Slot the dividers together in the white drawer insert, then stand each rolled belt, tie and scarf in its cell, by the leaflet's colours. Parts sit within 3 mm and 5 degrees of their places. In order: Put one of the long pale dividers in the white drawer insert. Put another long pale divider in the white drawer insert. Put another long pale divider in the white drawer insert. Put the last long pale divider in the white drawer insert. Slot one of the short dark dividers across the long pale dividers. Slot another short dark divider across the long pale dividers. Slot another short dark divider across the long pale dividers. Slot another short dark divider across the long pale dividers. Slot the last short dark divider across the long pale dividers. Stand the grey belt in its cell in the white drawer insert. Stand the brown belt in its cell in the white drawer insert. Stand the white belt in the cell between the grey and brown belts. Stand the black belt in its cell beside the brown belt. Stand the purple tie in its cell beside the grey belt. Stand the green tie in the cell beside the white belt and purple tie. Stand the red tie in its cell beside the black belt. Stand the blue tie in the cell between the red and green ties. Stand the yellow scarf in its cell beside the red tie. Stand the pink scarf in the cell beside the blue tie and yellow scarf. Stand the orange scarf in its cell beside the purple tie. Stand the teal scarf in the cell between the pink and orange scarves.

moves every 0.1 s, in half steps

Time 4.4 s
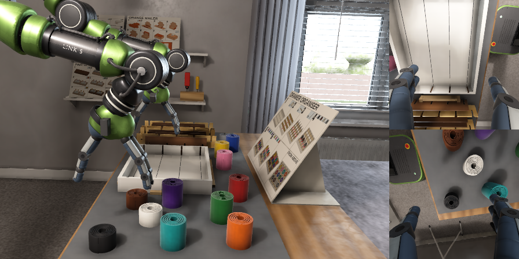C513 R459562413500600500600500491126t500425646i512574647m488574647e396476419 L469562523500600500400500509126t500575645i512426647m488426647e405476529

R496498501 L496498501
B503502501
B511506505
L499498502 B522511509
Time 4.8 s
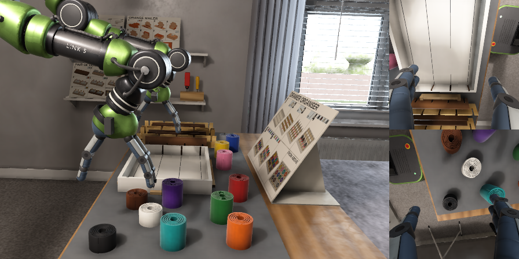C513 R462562416500600500600500492126t500425646i512574647m488574647e398476420 L470561526500600500400500508126t500575645i512426647m488426647e407476530

B532516512
B538520515
B541522517
R499498504 B541522516
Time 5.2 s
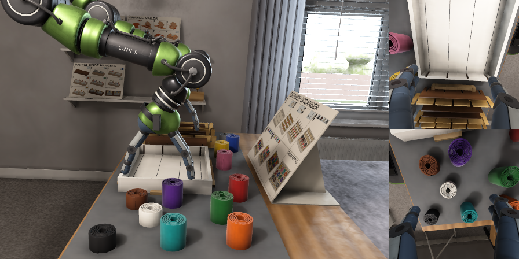C513 R484562431499600500600501497126t500425646i512574647m488574647e418475431 L488563541500600500400500503126t500575645i512426647m488426647e422475541

B537520514
B529516512
B520511509
B509505504
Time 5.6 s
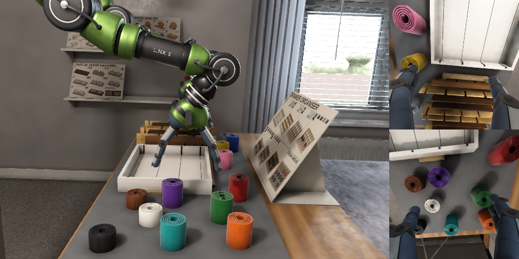C513 R498562442500600500600500500126t500425646i512574647m488574647e432477441 L497563552500600500400500500126t500575645i512426647m488426647e432477551

hold
hold
hold
hold
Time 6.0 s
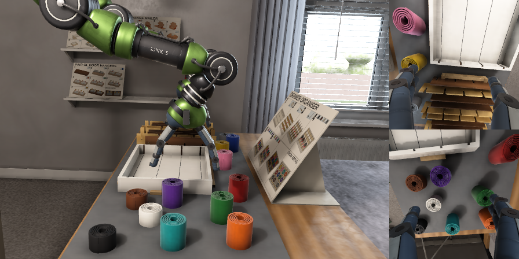C513 R496562441500600500600500500126t500425646i512574647m488574647e432476441 L496562551500600500400500500126t500575645i512426647m488426647e432476551

hold
hold
hold
hold
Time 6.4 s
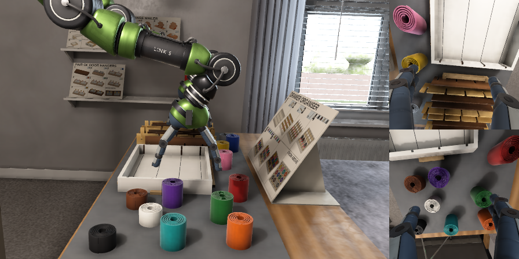C513 R497562441500600500600500500126t500425646i512574647m488574647e433476441 L497562552500600500400500500126t500575645i512426647m488426647e433476552

hold
R496496494500494500500 L495496502500506500500t500493500i500507500m500507500
R497496490500486500500 L497496508500514500500t500488500i500512500m500512500
R499498485500476500500 L498498516500524500500t500489500i500511500m500511500
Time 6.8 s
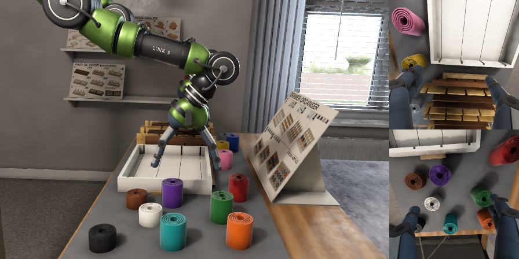C513 R497562440500600500600500505126t500425646i512574647m488574647e433475441 L497562552500600500400500505113t500566646i512436647m488436647e433476552

R500498481500468500500 L497498520500532500500t500489500i500511500m500511500
R500498477500462500500 L496496524500538500500t500489500i500511500m500511500
R500496475500456500500 L495494526500542500500t500489500i500511500m500511500
R502496475500454500500 L496494528500544500500t500489500i500511500m500511500
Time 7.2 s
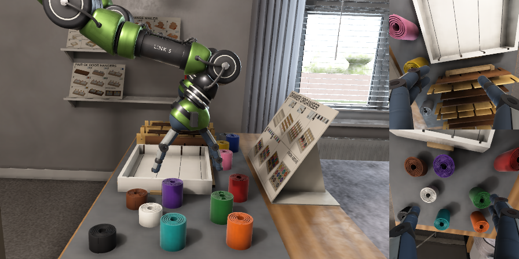C513 R498562436499600500596500529126t500425646i512574647m488574647e433475441 L497562557500600499404500528087t500553646i512448647m488448647e432477552

R505496474498454499500 L498494529500546500500t500489500i500511500m500511500
R507498475498454499500 L501494528501546498500t500489500i500511500m500511500
R509498475498456499500 L501494528501546498500t500489500i500511500m500511500
R510496478500456500500 L501494526501544498500t500489500i500512500m500512500
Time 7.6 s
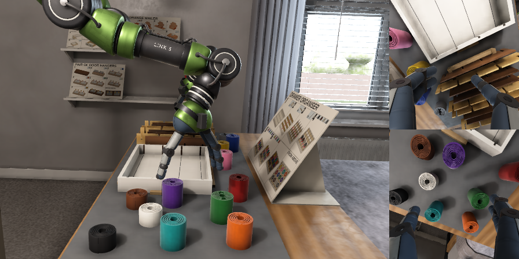C513 R500562431499600500584501555126t500425646i512574647m488574647e433476441 L497561562500600499416501555061t500539646i512462647m488462647e429479552

R510494478500454500500 L500492525500544500500t500488500i500512500m500512500
R509494480501454498500 L502490524500544500500t500488500i500512500m500512500
R509494480499454497500 L502492524500546500500t500487500i500513500m500513500
R509494482499456497500 L502492524499546497500t500487500i500513500m500513500
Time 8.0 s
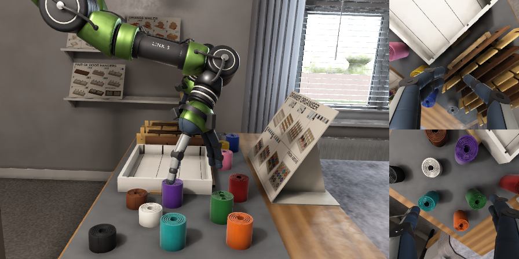C513 R502561428500600500565500576126t500425646i512574647m488574647e431477441 L498560566499600498435501576031t500524646i512477647m488477647e426482552

R508494484498454499500 L500490523499544497500
R507490486500454500500 L500490523501544498500t500493497i500506498m500506498
R507490487500454500500 L498488523501544498500t500496499i500504499m500504499
R503488491500456500500 L496488522501546498500t500494498i500505499m500505499
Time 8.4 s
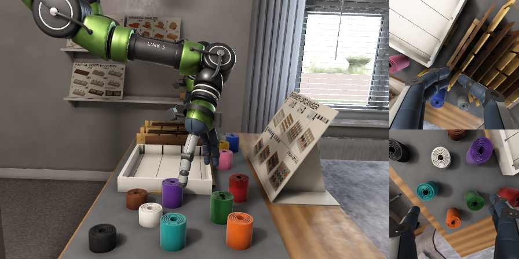C513 R504560425499600500540500591126t500425646i512574647m488574647e428480441 L499558571500600498458502591014t500515644i512485646m488485646e421485553

R503486492499456497500 L495484521499546497500t500488496i500510497m500510497
R498484495499454497500 L489482519498546499500t500500501i500501501m500501501
R495480496499454497500 L484480522498544499500t500498500i500502500m500502500
R489478496500454500500 L472476524499540497500t500506503i500496502m500496502
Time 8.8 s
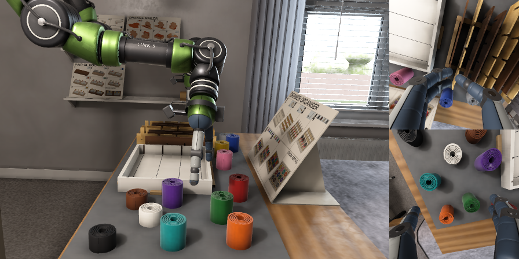C513 R504557424500600500513500599126t500425646i512574647m488574647e421485441 L497555574500600497485503599005t500511644i512489646m488489646e414490554

R484476498500456500500 L461472527499536497500i500498501m500498501
R478472501500456500500 L455472525499524497500
R471468505500456500500 L460476518498514499500
R464464506500454500500 L473486512
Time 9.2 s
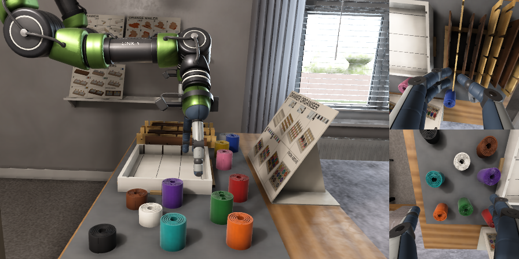C513 R501553424500600500489500599126t500425646i512574647m488574647e412491441 L491551578500600496499504600010t500514646i512487647m488487647e404495555

R457462508500454500500
R447458511500454500500 L496498501
R438452514500454500500
R426446517501456498500
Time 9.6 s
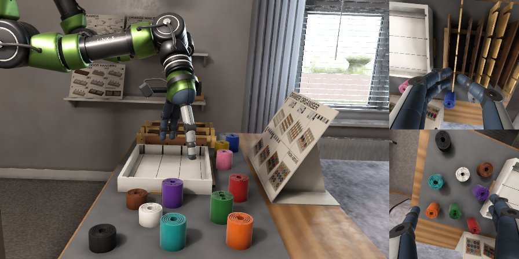C513 R491544427500600500457500590126t500425646i512574647m488574647e399497441 L489551579500600495500505600010t500514646i512487647m488487647e403496555

R417440518501456498500
R404434519500456500500
R397430521500456500500
R390428523499458502500
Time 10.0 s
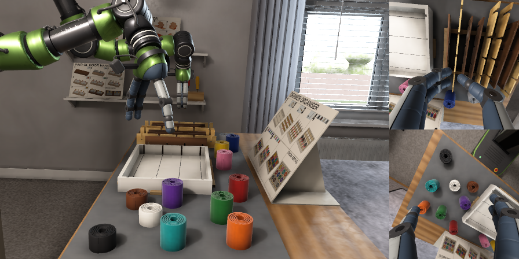C513 R474532430501600500434501575126t500425646i512574647m488574647e381502441 L489550579500600495500505600010t500514646i512487647m488487647e403495555

R390430523499462502500
R395436520501468503500
R407442518502474501500
R425456514502480501500
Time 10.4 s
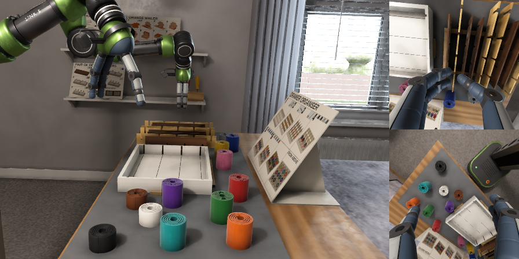C513 R456521434501600500421501561126t500425646i512574647m488574647e365503441 L489551579500600495500505600010t500514646i512487647m488487647e403495555

R446468509501486503500
R469484504
R487492502
R497498501500500500500
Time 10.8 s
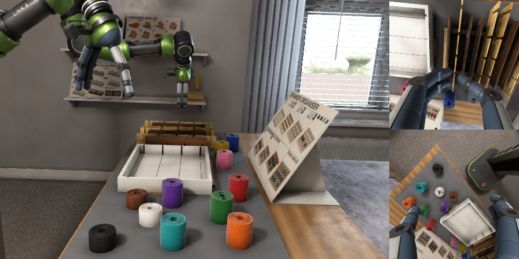C513 R451518435500600500418500557126t500425646i512574647m488574647e360503441 L489551579500600495500505600010t500514646i512487647m488487647e403495555

hold
hold
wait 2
R496498499 L496498501
R496498501 L496496501
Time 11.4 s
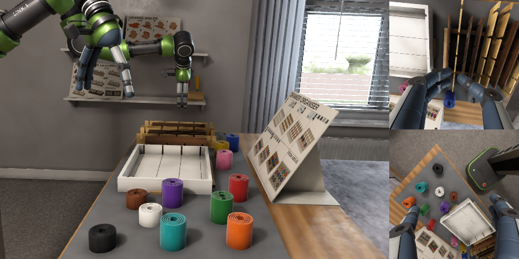C513 R451518435500600500418500558126t500425646i512574647m488574647e360503441 L489550579500600495500505600010t500514646i512487647m488487647e403495555

hold
hold
hold
R496500499 L498500499
R498508499e502510501 L498508499e500510500
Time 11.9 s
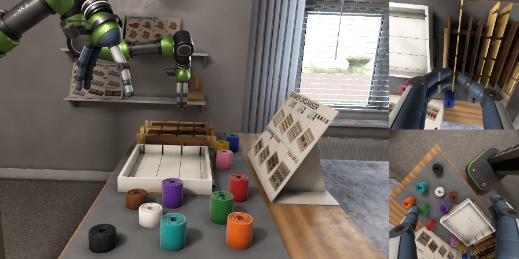C513 R451518435500600500418500558126t500425646i512574647m488574647e360503441 L489550579500600495500505600010t500514646i512487647m488487647e403496555

R498524499e502526501 L498524499e500524500
R498542499e502540501 L498542499e500540500
R498556499e498548499 L498556499e500548500
R498560499e496550501 L498558499e500550500
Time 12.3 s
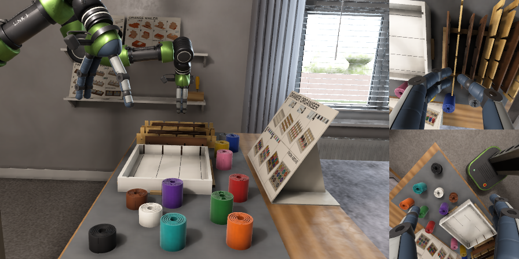C513 R451525435500600500418500558126t500425646i512574647m488574647e359508441 L489557579500600495500505600010t500514646i512487647m488487647e403501555

R498556499e498550499 L498554499e500550500
R498548499e502550501 L498548499e500550500
R496546499e504550501 L498546499e502550501
R498538499e508552501 L498538499e502550501
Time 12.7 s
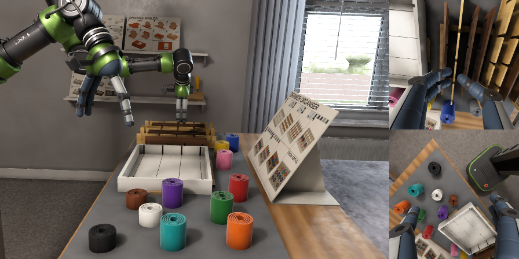C513 R451534435500600500418500558126t500425646i512574647m488574647e359517441 L489567579500600495500505600010t500514646i512487647m488487647e403510555

R498524499e508538501 L498522499e502536501
hold
hold
hold
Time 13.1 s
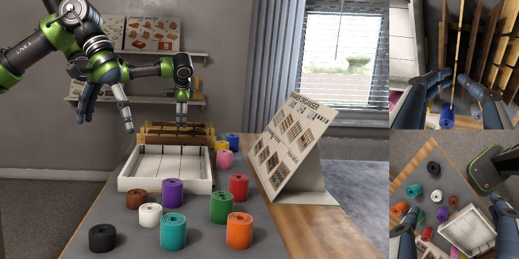C513 R451537435500600500418500558126t500425646i512574647m488574647e360522441 L489570579500600495500505600010t500514646i512487647m488487647e403515555

L499516502
L501532503
L501544503
L502546501
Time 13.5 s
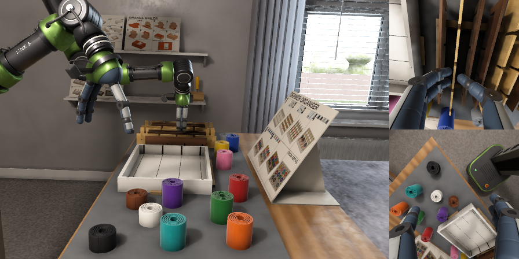C513 R451538435500600500418500558126t500425646i512574647m488574647e360522441 L489575579500600495500505600010t500514646i512487647m488487647e403515555

L500542500
L498534499
L498522499
L498514499
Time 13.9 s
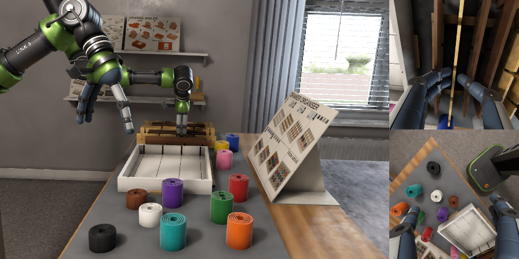C513 R451538435500600500418500558126t500425646i512574647m488574647e360522441 L489581579500600495500505600010t500514646i512487647m488487647e404515555

L498506499
hold
hold
hold
Lt500496500i500504500m500504500
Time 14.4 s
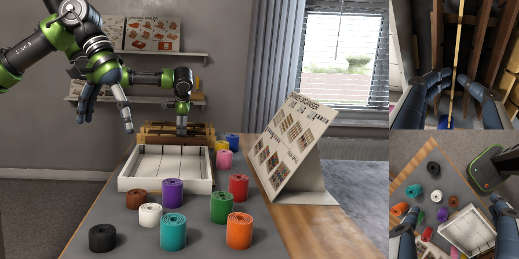C513 R451538435500600500418500558126t500425646i512574647m488574647e360522441 L489582579500600495500505600010t500514646i512487647m488487647e404515555

Lt500495500i500505500m500505500
Lt500495500i500505500m500505500
Lt500495500i500505500m500505500
Lt500496499i500503499m500503499
Lt500488494i500509496m500509496
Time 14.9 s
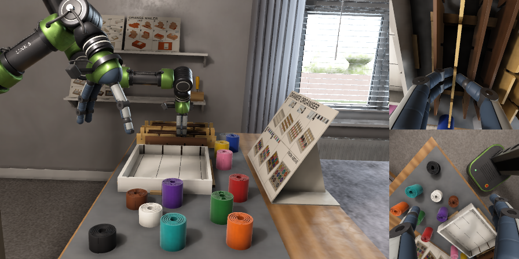C513 R451538435500600500418500558126t500425646i512574647m488574647e360522441 L489582579500600495500505600002t500510646i512491647m488491647e404515555

Lt500481489i500515492m500515492
Lt500479487i500517491m500517491
L498496499t500479488i500518491m500518491
L498480499
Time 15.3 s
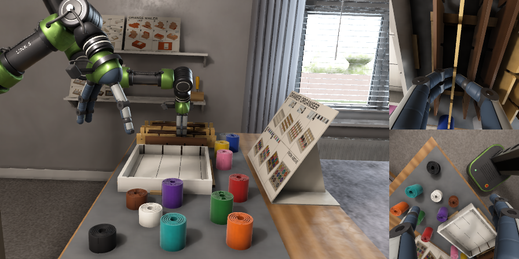C513 R451538435500600500418500558126t500425646i512574647m488574647e360522441 L489582579500600495500505600000t500508645i512492646m488492646e404515555

L498462499t500480489m500517492
L498438499
L499422496500504500500
L503420480500514500500
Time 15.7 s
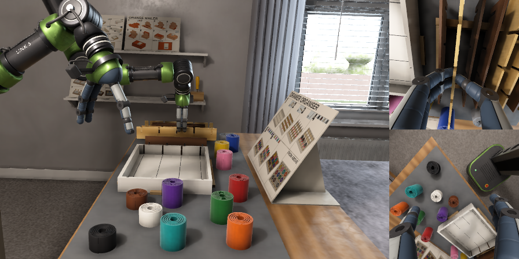C513 R451538435500600500418500558126t500425646i512574647m488574647e360522441 L489573579500600495500505600000t500508645i512492646m488492646e403515555

L507432462502524501500
L510452446502534501500
L514470437501538503500
L516486431501542503500
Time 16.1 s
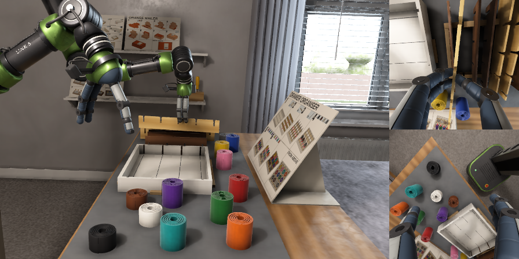C513 R451538435500600500418500558126t500425646i512574647m488574647e360522441 L491563570499600496519504598000t500508645i512492646m488492646e403515553

L516492429501544503500
L515496427502544501500
R497498501 L515498427502544501500
L515500427499544502500
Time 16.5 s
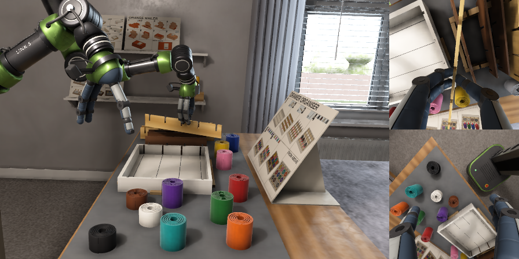C513 R451538435500600500418500558126t500425646i512574647m488574647e360522441 L495562558497600498544503590000t500508645i512492646m488492646e403515549

L517498428499546502500
L517498428499546502500
L517498428499546502500
L514498429499544502500
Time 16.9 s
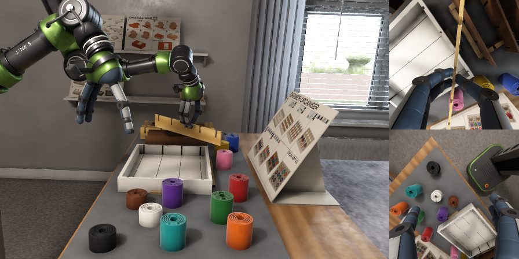C513 R451537435500600500418500558126t500425646i512574647m488574647e360522441 L498562546495600499565504576000t500508645i512492646m488492646e404514545

L514498429499544502500
L514498429499544502500
L517498428499544504500
L516498429499544504500
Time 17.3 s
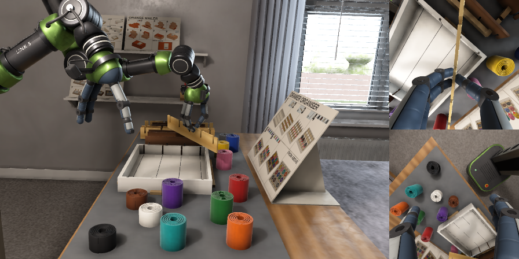C513 R451537435500600500418500558126t500425646i512574647m488574647e360522441 L501562531493600501585505552000t500508645i512492646m488492646e406513542

L516498429499544504500
L514500431497544503500
L514502435497542503500
L512506441497538503500
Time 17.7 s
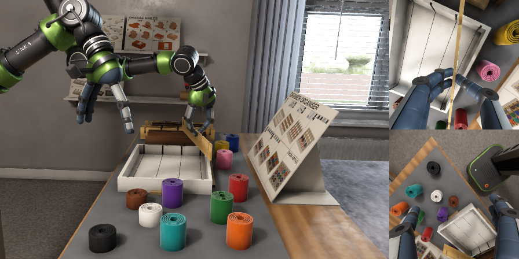C513 R451538435500600500418500558126t500425646i512574647m488574647e360522441 L504563519490600503596508527000t500508645i512492646m488492646e410511538

L513508445497534501500
L510516448497532501500
L509522456497528501500
L506528466499522502500
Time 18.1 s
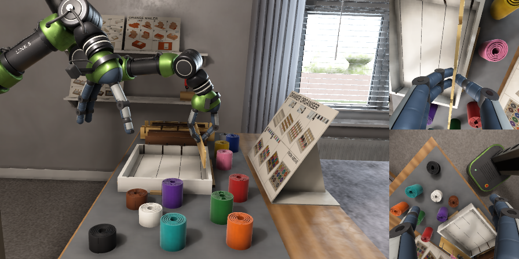C513 R451538435500600500418500558126t500425646i512574647m488574647e360522441 L507566510490599504599510507000t500508645i512492646m488492646e413508535

L504530478499514502500
L500524487
L499518496498502499500
hold
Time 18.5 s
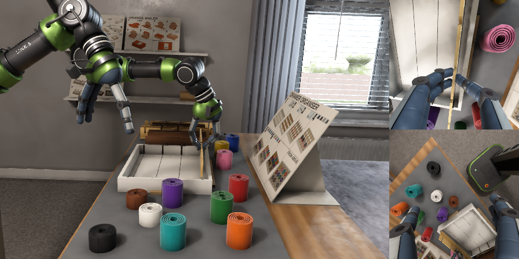C513 R451538435500600500418500558126t500425646i512574647m488574647e360522441 L507571506489599504599511500000t500508645i512492646m488492646e415507534

Lt500481490m500518491
hold
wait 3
L499498504
hold
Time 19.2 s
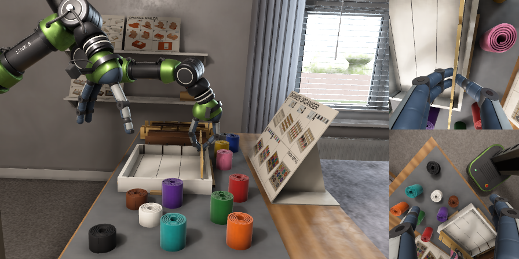C513 R451538435500600500418500558126t500425646i512574647m488574647e360522441 L508571506489599504599511500000t500508645i512492646m488492646e415507534

hold
hold
L497504501
L497508501501500498500
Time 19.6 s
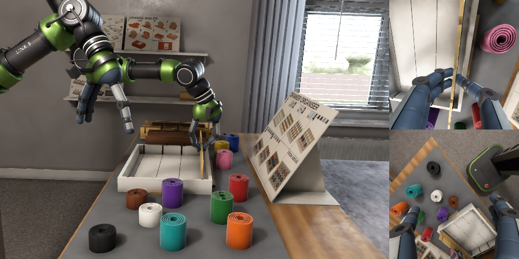C513 R451538435500600500418500558126t500425646i512574647m488574647e360522441 L508572507489599504599511500000t500508645i512492646m488492646e415507534

L500510500
L502506501
L504504501
L504502501
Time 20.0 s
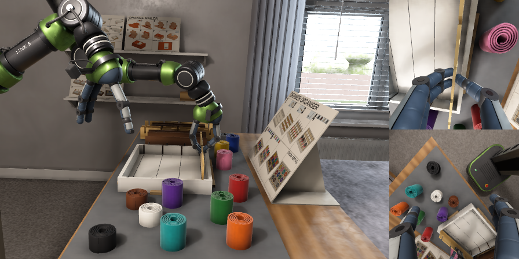C513 R451538435500600500418500558126t500425646i512574647m488574647e360522441 L508573507490599504599510500000t500508645i512492646m488492646e415507534

L502504501498500499500
L500506500496500499500
L496506499
L494504500
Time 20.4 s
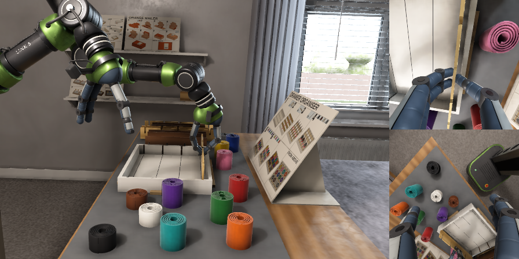C513 R451538435500600500418500558126t500425646i512574647m488574647e360522441 L509574506490599503600510500000t500508645i512492646m488492646e415507534

L492502499
L491500501
L496502501498500499500
L499504502
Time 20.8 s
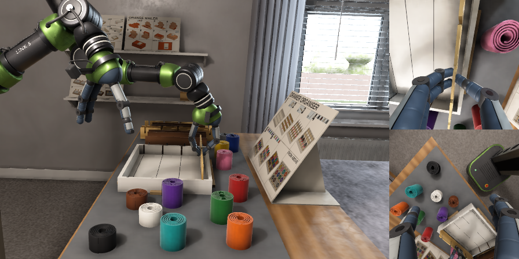C513 R451538435500600500418500558126t500425646i512574647m488574647e360522441 L508575506491600502600509500000t500508645i512492646m488492646e414508534

L501506503
L501508503
hold
L497502501
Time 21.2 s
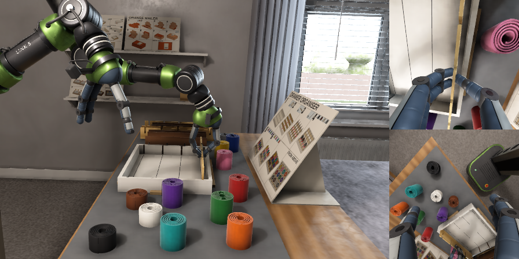C513 R451538435500600500418500558126t500425646i512574647m488574647e360522441 L508576507490600502600510500000t500508645i512492646m488492646e415507534

L497498501498500499500
hold
hold
L497514501
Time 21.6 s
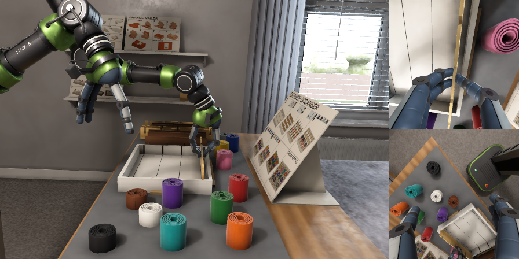C513 R451538435500600500418500558126t500425646i512574647m488574647e360522441 L508577507491600501600509500000t500508645i512492646m488492646e415507534

L497528501
L497532501t500482491i500519491
L497526501
hold
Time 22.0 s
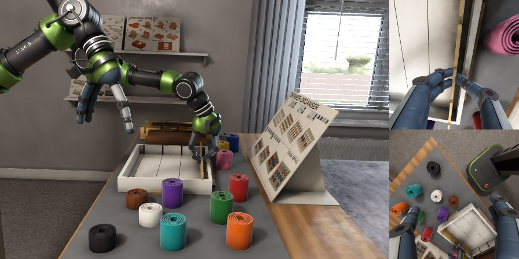C513 R451538435500600500418500558126t500425646i512574647m488574647e360522441 L508582507490600501600510500000t500508645i512493646m488492646e416507534

hold
L497500501
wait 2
Lt500490496i500510496m500510496
Lt500501500i500501500m500501500
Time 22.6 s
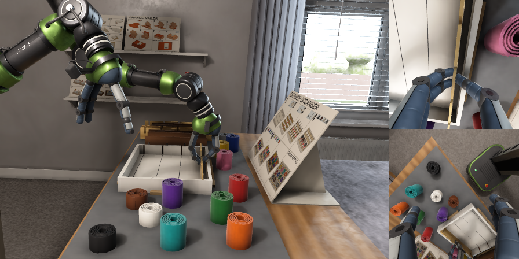C513 R451538435500600500418500558126t500425646i512574647m488574647e360522441 L508582507491600501600509500000t500509645i512492647m488492646e416507534

Lt500501500i500499500m500499500
Lt500502500i500497500m500497500
Lt500503500i500496500m500496500
hold
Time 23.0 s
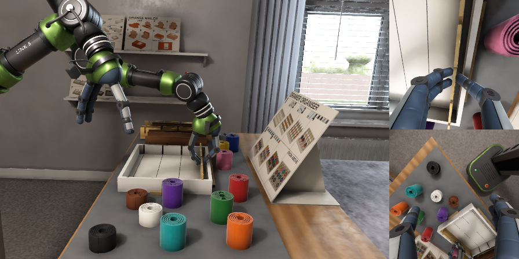C513 R451538435500600500418500558126t500425646i512574647m488574647e360522441 L508582507491600501600509500005t500511645i512490647m488489647e416507534

Lt500503500
hold
L500488500t500503500
L499472502
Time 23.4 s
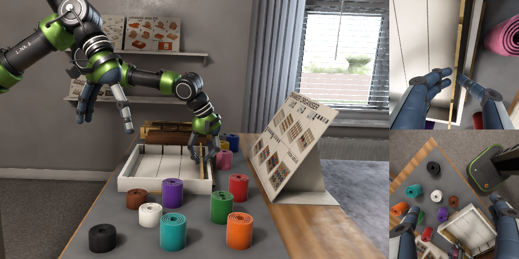C513 R451538435500600500418500558126t500425646i512574647m488574647e360522441 L508581507491600501600509500009t500514645i512488647m488488647e416507534

L497458514500494500500i500499499
L491450533500486500500t500500501m500499500
L488454553500476500500i500499500
L486464569501468498500
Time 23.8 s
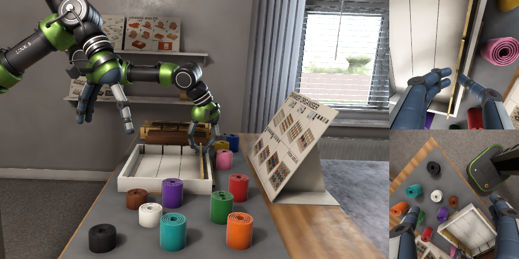C513 R451538435500600500418500558126t500425646i512574647m488574647e360522441 L507573513491600500599509510010t500514645i512487646m488487647e413509537

L484478581503464499500
L481488589503460499500
L480494593503458499500
L481496595503456497500
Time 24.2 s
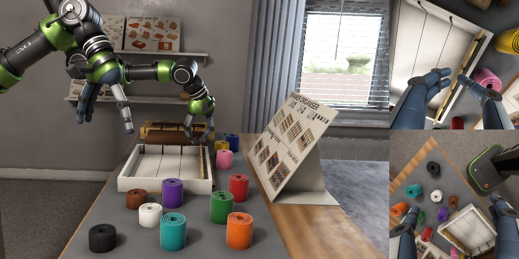C513 R451538435500600500418500558126t500425646i512574647m488574647e360522441 L504571529492600499594508534011t500514646i512486647m488487647e408512542

L481498597503456497500
L480500599503456499500
L480500599503456499500
L481498597503456499500
